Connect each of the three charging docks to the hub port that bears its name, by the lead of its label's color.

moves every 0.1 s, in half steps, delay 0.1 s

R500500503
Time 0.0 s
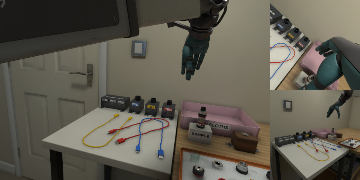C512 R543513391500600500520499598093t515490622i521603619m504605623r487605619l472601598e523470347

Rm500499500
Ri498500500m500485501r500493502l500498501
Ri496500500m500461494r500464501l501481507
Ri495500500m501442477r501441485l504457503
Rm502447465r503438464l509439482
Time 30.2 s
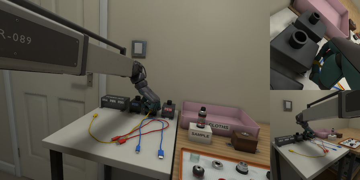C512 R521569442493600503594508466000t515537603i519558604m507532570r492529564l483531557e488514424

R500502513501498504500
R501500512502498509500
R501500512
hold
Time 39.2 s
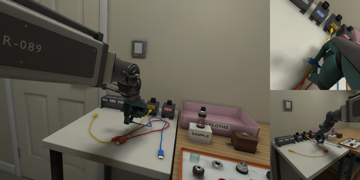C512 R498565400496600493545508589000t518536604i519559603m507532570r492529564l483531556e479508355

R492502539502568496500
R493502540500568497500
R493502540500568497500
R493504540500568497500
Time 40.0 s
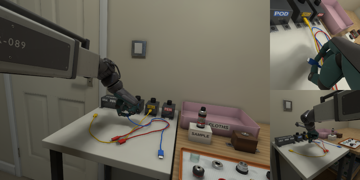C512 R494566417496600500599504509000t516535605i519558603m507532570r492529564l483531556e462510385

R498508537499556498500
R501508534500542500500
R503508530500526500500
R503506518
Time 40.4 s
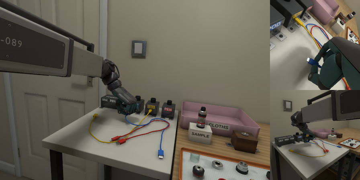C512 R493568425497600501596504473000t516535605i519558603m507532570r492529564l483531556e461513403

hold
hold
hold
R511502524504508502500t501504497i501493495
R519502551508514504500t501505497
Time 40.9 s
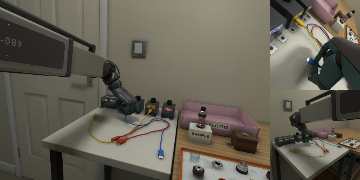C512 R494568427497600501595504470000t516535605i519558603m507532570r492529564l483531556e461513406

R525502569508512504500
R525502569506506501500
R520502555503502500500
R512500539
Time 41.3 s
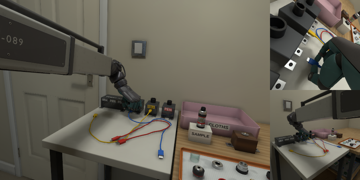C512 R498569441495600506593507464000t516535605i519558602m507532570r492529564l483531556e467513419

R507500520
hold
hold
R500500500
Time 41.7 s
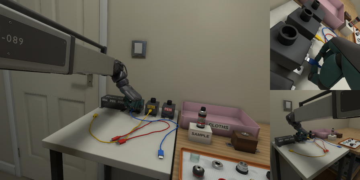C512 R500569444495600506593507464000t516535605i519558602m507532570r492529564l483531556e468514424

R501500502
R504500505503500508500
R504500509507498512500
R506500511504498509500
R504502509502500503500
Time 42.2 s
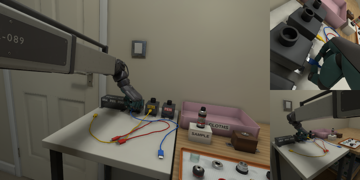C512 R500569445490599509593512464000t516535605i519558602m507532570r492529564l483531556e470513424

R502502509500504500500
R502500509502506499500
R502500509503506498500
R503500510503506498500
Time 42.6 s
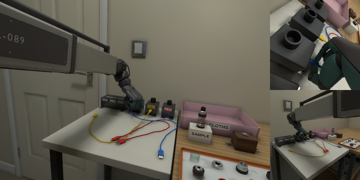C512 R500569447489599510592514463000t516535605i519558602m507532570r492529564l483531556e471513425

hold
hold
hold
R502504506509502508500
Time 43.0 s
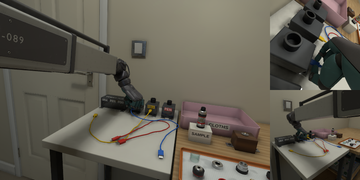C512 R500569448491599512591513460000t515536605i519558602m507532570r492529564l483531556e471513426

R503506508517502512500
R502504509511502502500
R500502510499502488500
R500502510498502491500
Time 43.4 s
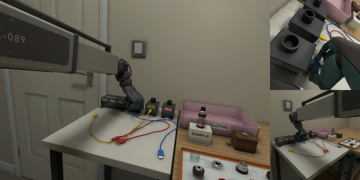C512 R500569448487597519590519460000t515536604i519558602m507532570r492529564l483531556e473512423

R503504510501502502500t504504498
R503504508502500506500
hold
hold
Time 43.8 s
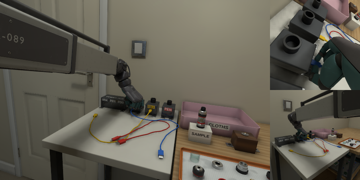C512 R500569449490598519589518459000t515536604i519558602m507532570r492529564l483531556e472513424

R501502504t503503498i501495498r500500499
R500502500t501501499i501498499
Rt499500500i500501500r499500500
R500504503497500500500t499499500r499500500
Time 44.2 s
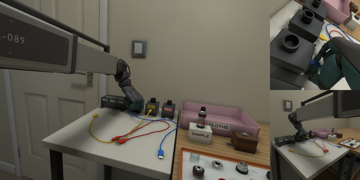C512 R500569448489597520589518459000t516536605i519559603m507532570r492529564l483531556e472512423

R500502500489496496500r500501500
R500500497480492490500t501498500i499500500r500500499
R499500496475490487500t500496499i499502500
R499500496476490488500t501494499i499506501m500500504r500500503l500500504
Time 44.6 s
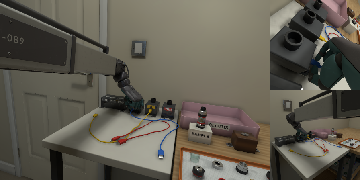C512 R500569448493599510592510461000t515534605i519560603m507532570r492529565l483531556e470513426

R499500496485494494500t502495500i499506502m500501506r500499506l500500505
Rt502498500i499504502m500503512r500502510l500501510
R502500499499500498500m500503508l500500505
Rm500501505l500501507
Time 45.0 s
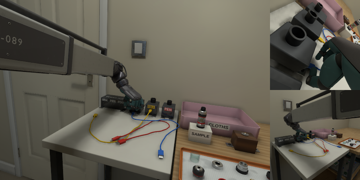C512 R500570447498600500593502464006t517529604i518566605m507533578r492529572l482531563e468515429

Rm500501503r499501504l500501506
R500500500501498502500t500499500i500501500m499501503
R499506496502490506500l500501502
R498514491504482512500m500501503l500501502
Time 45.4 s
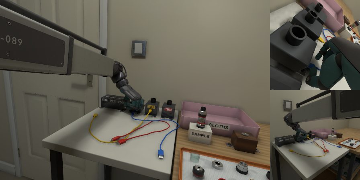C512 R500570447497600501594503466007t517529604i518567605m506535582r491531578l482532569e467515429

R500524493504480512500m500501503
R498532497503484510500
R499530498502490506500m500501502
R500522500
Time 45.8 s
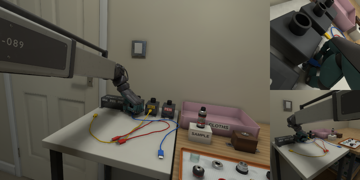C512 R499575445490599502597511478008t517528604i518567604m506536585r491531578l482532570e470517423

R498520501
Ri499502504m500500501
Ri499503505
Ri498504506
Rt500502500i499503505
Rt500505500i499499504
Ri500499503
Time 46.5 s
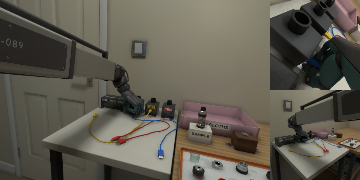C512 R500575445490599503597510479007t517528604i518565602m507536587r491531578l482532570e470519423

Rt501505500i500499503
Ri500499503
Ri500499503
Rt500502500i499498503
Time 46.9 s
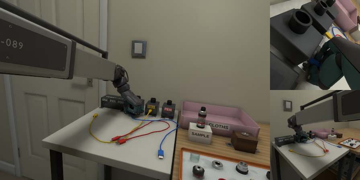C512 R499576445490599503597511479000t517534604i519561601m507536587r491531578l482532570e470519423

Rt500499500i499502503
Rt500502499i499500502m500499497r500499497l501500499
Rt501504498i500499501m500498496r501499496l501499496
Rm500498496l502499496
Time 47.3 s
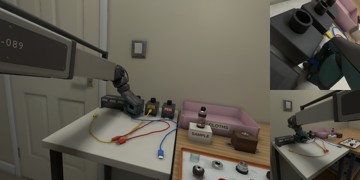C512 R499576445490599503597511479000t517534603i519559601m507536586r491531578l482532570e470519423

Rt500505498i500497501m500498496r500499496l502499496
Rt500504499m500498496r500499496l502500496
Rm500498496r500499496l501499496
Rm500499496r500499496l501499496
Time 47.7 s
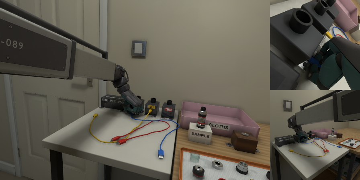C512 R499576445489599503597511479000t518536603i519559601m507534581r492530574l484531565e470519423

Rm500499496r500499496l500499496
Rm500499496r500499496
Rm500499496r500499496l500500498
Rm500499496r500499496l500501498
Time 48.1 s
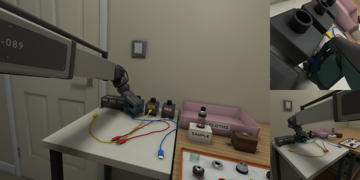C512 R499576445489599503597511479000t518536603i519559601m507532577r492529569l484530560e470519423

hold
R500510500m500500497r500500497l500501499
R500506500
R498502501
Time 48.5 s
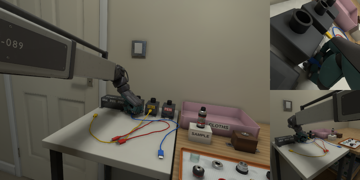C512 R499576445489599503597511479000t518536603i519559601m507532572r492528566l483531557e470519423

R498498501m500501498r500501498
R500494500
R500490497
R498482491500504500500t500503498i501494497r500500498
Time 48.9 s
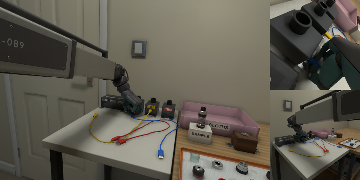C512 R499575445489599502597511479000t518536604i519560603m507532570r492529565l483531557e470518423

R499478488499508498500t500504498i502493497
R498478487498510497500
R499480488499510496500t500505498
R500488493500508497500
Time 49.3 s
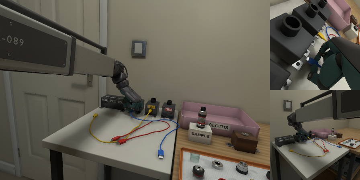C512 R498570443491600502596509473000t517536604i520559603m507533570r492528564l483531557e469514422

hold
hold
hold
R502500503500506497500t501507497i500493496
R503500508504512495500
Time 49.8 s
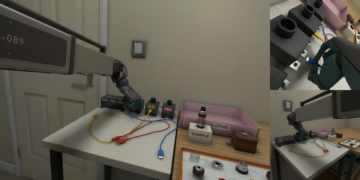C512 R498569442492600503595509471000t517536605i520559603m507533570r492528564l483531557e468513421

R503500510505514494500t502507496
R503498510505514494500
hold
R501500502
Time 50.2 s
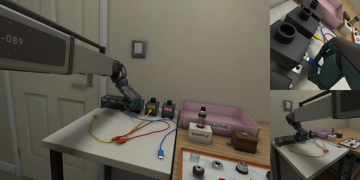C512 R499569444496600506592506462000t517536605i519558603m507533570r492528564l483531557e467514424

hold
hold
R504502505502492503500
R504504509504486505500
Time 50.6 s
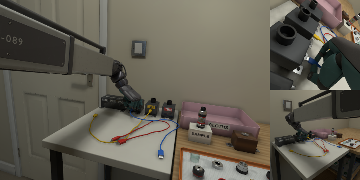C512 R499569444497600507592506462000t518536605i519558603m507533570r492528564l483531557e467514424

R506502511502488503500
R504500509
R504500509502502499500
R502500509503506498500
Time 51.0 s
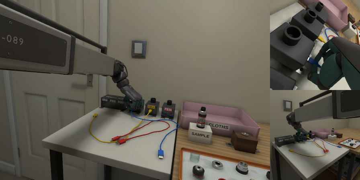C512 R500569446494600508594508468000t518536605i519558603m507533570r492528564l483531557e469514423

R502502509503508498500
R503502510502506496500t501507497i502492495
R502502509500504497500
hold
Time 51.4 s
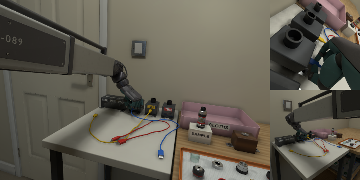C512 R500569447497599510593506464000t516536604i519558603m507533570r492528564l483531557e468514425

hold
R500502507501500502500t503510495i501489493m500500501l501500501
R500502507503502500500t504514492i502486490
R502502509503502500500t504515492
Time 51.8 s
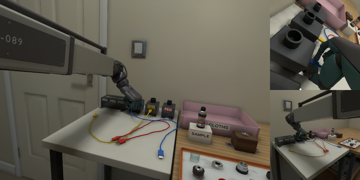C512 R500569448497599511593507463000t516536605i523557602m507533570r492528564l483531557e468514425

R500502510502502503500i499486490
R502502509505502506500t505516492m500500499
R502502509505502506500
R502502509500502500500
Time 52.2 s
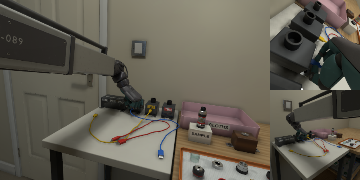C512 R500569448494599514592511461000t515536605i519557602m507533570r492528564l483531557e469514425

R503502510496502491500
R503504510494502485500
R503504510495502486500
R503504510498500494500
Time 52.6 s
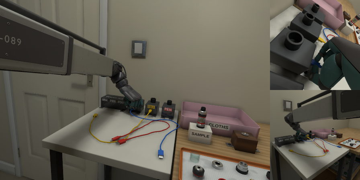C512 R500569449502599512591503459000t515536605i519558602m507533570r492528564l483531557e467515426

R503502510501500504500
R504502512503500508500
R504502512502500506500t507516491i503486491
hold
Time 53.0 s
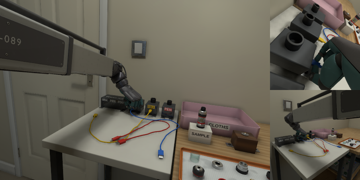C512 R501569449500599513591506459000t514536605i519558602m507533570r492528564l483531557e467515427

hold
R504504509504490499500
R505506506509484498500t507517490i503486490
R505504506507488502500
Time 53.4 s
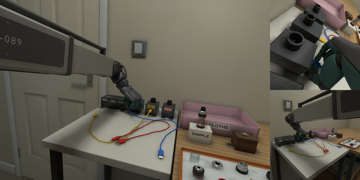C512 R501569449499599516593507463000t515536605i519557602m507533570r492528564l483531557e468515425

R504504509502496506500
R503502510500498503500
R503502510498500494500
R503502510496500488500
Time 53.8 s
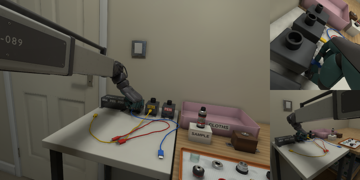C512 R501570449498598518594508466000t516536605i519557602m507533570r492528564l483531557e468515422

R501502512496500488500
R501502512498500497500
R503502510501500504500
R504504512500498507500
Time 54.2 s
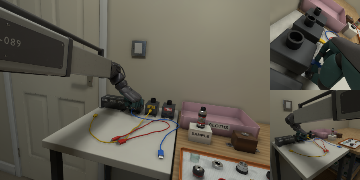C512 R501570449503599516594503466000t516536604i519558602m507533570r492528564l483531557e466516423

R504504512499498506500
hold
Rt504517489i503487492
R502502509500500500500
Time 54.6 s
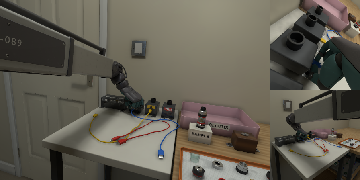C512 R501570449500599517594506466000t516536604i519557602m507533570r492528564l483531557e467516423

hold
hold
R500502503t503513492i502489494
R500502500t501505498i501496498r500500499l500499500
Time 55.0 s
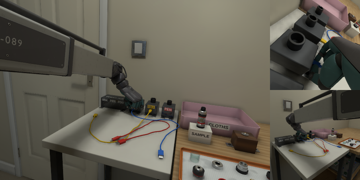C512 R501570450500598517594506466000t515536604i519558603m507533570r492528564l483531557e467516423

Rt500499500i499500500r500500501l500500501
Ri498501500r499500500l500501500
R501502502r500500499l500501500
R500498500t500499499i500501500r500500499
